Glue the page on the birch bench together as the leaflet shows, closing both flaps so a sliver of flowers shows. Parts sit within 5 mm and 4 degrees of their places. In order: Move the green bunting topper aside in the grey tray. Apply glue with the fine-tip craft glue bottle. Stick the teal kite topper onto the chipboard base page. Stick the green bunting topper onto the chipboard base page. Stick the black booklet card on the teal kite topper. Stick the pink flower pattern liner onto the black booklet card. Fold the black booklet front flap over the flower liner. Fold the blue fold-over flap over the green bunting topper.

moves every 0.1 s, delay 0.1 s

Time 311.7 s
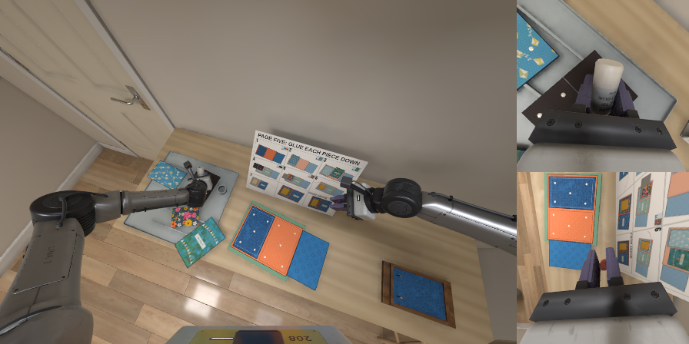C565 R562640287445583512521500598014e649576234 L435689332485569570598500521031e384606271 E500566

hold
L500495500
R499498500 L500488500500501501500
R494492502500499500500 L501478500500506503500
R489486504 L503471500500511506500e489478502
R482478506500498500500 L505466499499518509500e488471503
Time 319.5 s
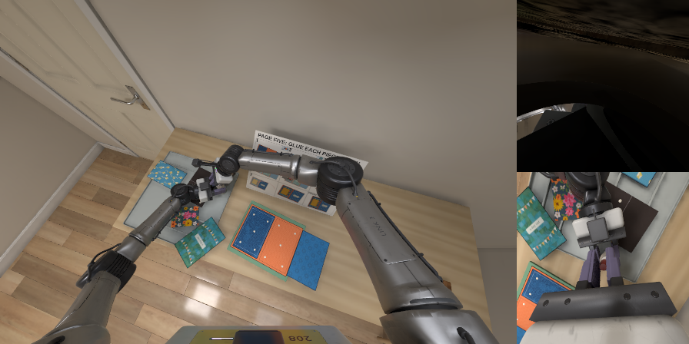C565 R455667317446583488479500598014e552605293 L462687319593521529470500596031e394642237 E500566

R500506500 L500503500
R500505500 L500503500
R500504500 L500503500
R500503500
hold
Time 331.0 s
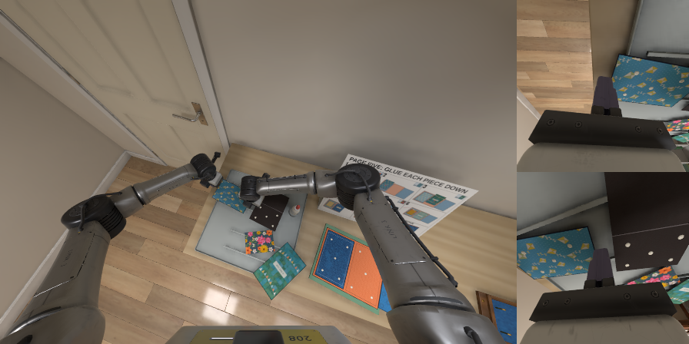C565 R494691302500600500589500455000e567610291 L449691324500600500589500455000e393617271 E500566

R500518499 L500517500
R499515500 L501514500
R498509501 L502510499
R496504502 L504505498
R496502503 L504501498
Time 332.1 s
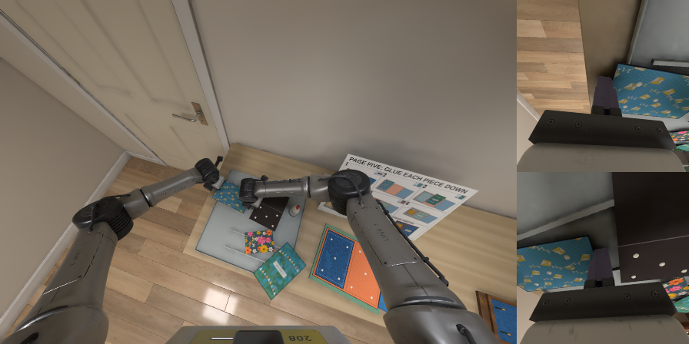C565 R492698302500600500589500455000e563614288 L450698323499600500589501455000e397620270 E500566

R497483501 L503484499
R497478501 L503480499
R498481501 L503482499
R498487501 L504487499
R498492501
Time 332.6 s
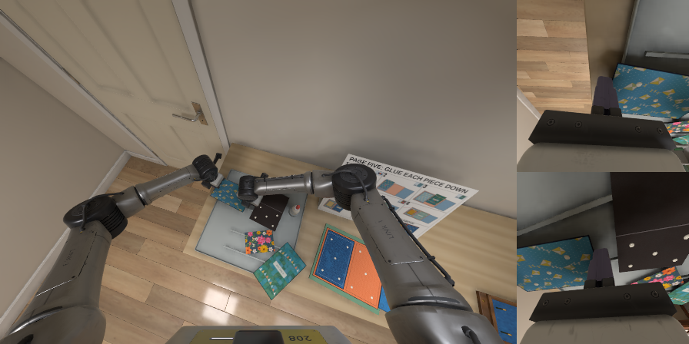C565 R492691302500600500589500455000e565610291 L450691323499600500589501455000e394617271 E500566

hold
L503500498
hold
B500499500
B499496503
B497489509
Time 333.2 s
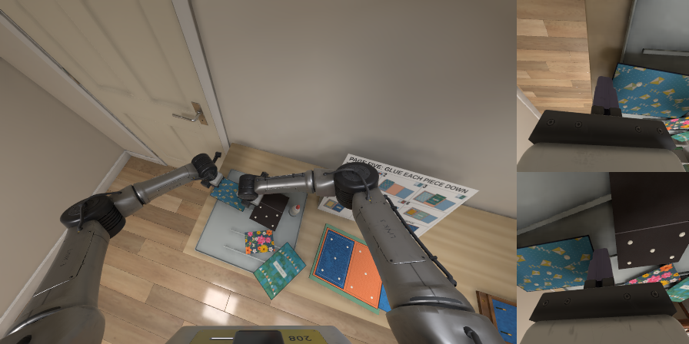C565 R492689302500600500589500455000e566609291 L450689323499600500589501455000e393617271 E500566

L504500498 B494481515
B491473521
B488465527
B485458533
B482452538
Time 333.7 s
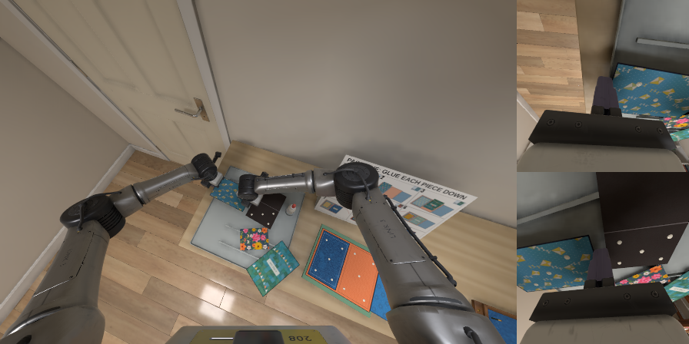C565 R492689303500600500589500455000e566609291 L450689323499600500590501455000e393616271 E500566

B478448542
B474443546
B471440549
B467438550
B464437552
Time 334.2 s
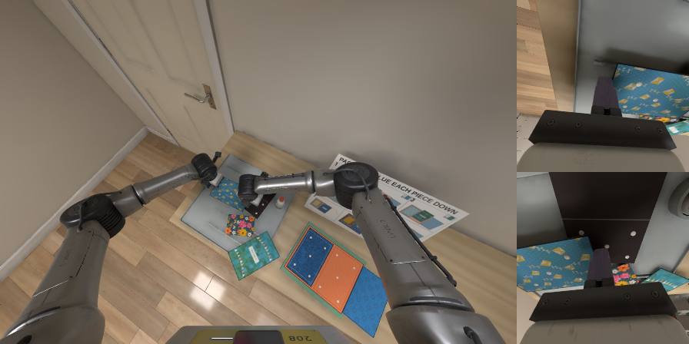C565 R492689302500600500589499455000e566609291 L450689323499600500590501455000e393616271 E500566

B461437553
B459440553
B457443552
B457446550
B457450548
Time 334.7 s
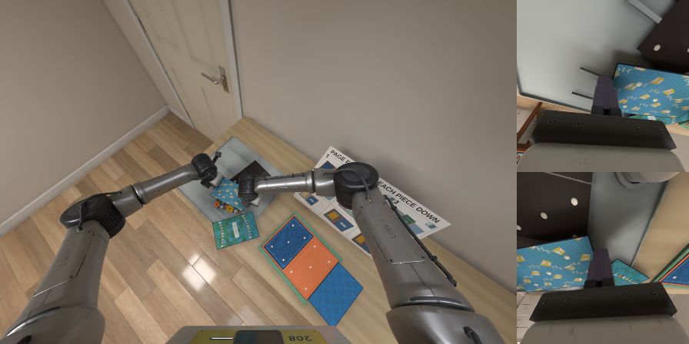C565 R492689302500600499589499455000e565609291 L450689323499600500590501455000e393616271 E500566

B458455545
B461461541
B464467536
B468472531
B474477526
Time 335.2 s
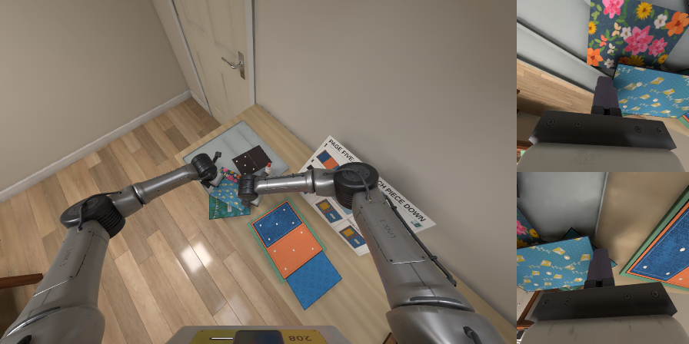C565 R492689302500600499589499455000e565609291 L450689323499600500590501455000e393616271 E500566

B480483520
B485489514
B492494508
hold
hold
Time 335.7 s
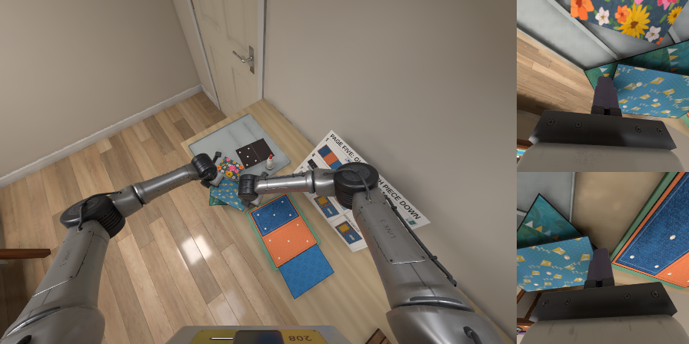C565 R492689302500600499589500455000e566609292 L450689323499600500590501455000e393616271 E500566

hold
hold
hold
hold
hold
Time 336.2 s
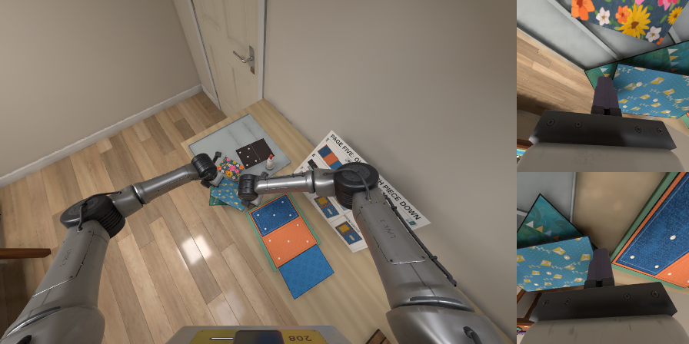C565 R492689302500600499589500455000e566609291 L450689323499600500590501455000e393616271 E500566

hold
R505497501500497500500 L508498493500497499500
R513494501500493500500 L515494487500493499500
R526489500500486501500 L525491476499486499500
R537487499500480501500 L534489467499480499500
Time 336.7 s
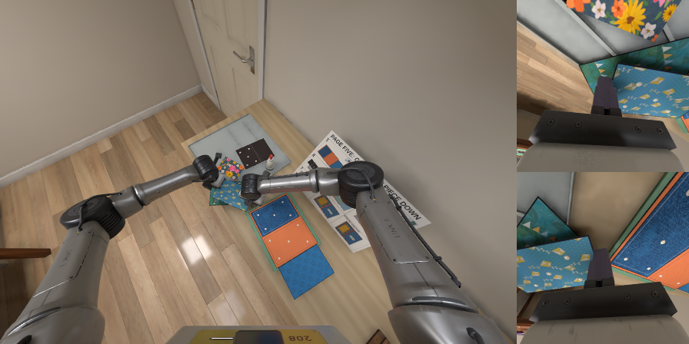C565 R496688302501600499592499461000e568608292 L453687320499600501592501462000e393617271 E500566

R544488499500476501500e540479501 L542489460500477499500
R544492499500475501500e539479499 L546492458500476499500
R541495500500475501500e536481497 L546496458500475498500
R539499499500475501500e532485495 L547500459500475498500
R536503498500475501500 L548504460499476499500
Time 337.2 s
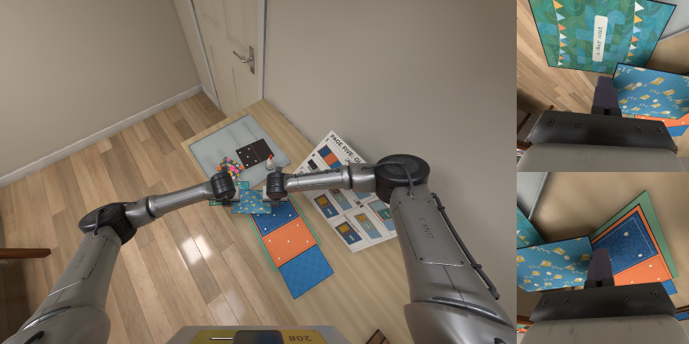C565 R519684302501600500600499503000e587599291 L472684300499600501600501504000e398624268 E500566

R534507498500476501500 L549507461499477499500
R530511498500478501500 L548510464500478498500
R526512497500480502500 L544512468500480498500e535528485
R518510497500485502500 L534510477500485499500e529522486
R510507498500490501500 L523506486500491499500
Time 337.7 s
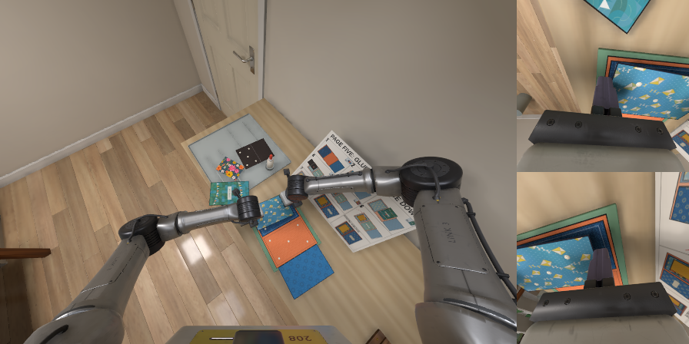C565 R536689301501600500591499541000e600595287 L494689282499600500591501542000e414638262 E500566

R502504499500495501500 L512502494
R498501499
hold
hold
L503499501500499499500
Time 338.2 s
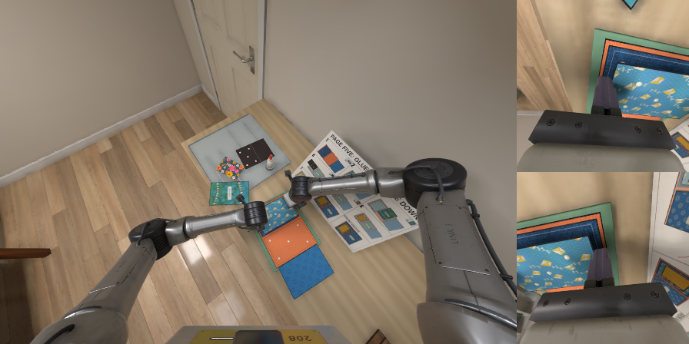C565 R539690301501600500589499546000e602595286 L498690279499600500589501546000e419642260 E500566

L502500501
R497503499 L502503502
R497507499 L502506502
R497511499 L502510502500501499500
R497513498 L502512502
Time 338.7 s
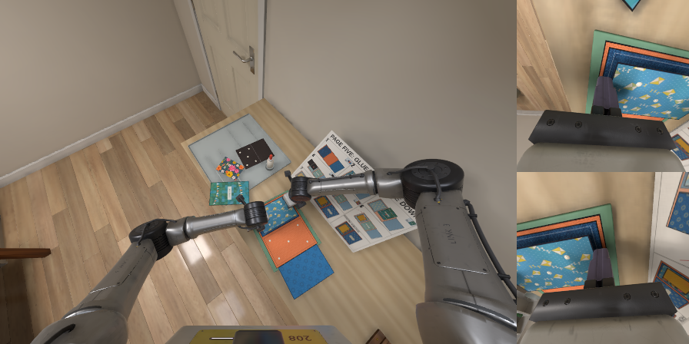C565 R539692302501600500589499546000e601596286 L498692279499600500588501547000e419642259 E500566

R497512498 L502511502
R496508498 L502508501
R497505499 L503505501
R497503499 L503502501
R498501499 L502500501
